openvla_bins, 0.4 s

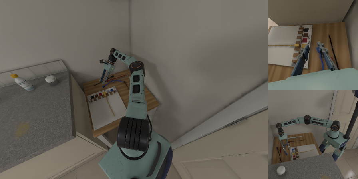R -301 -85 860, -47 83 28, -69 -55 46, 36. Base. Camera 692, 0 -65 -76

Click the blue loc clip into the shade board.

125 128 146 128 117 116 67 128 128 128
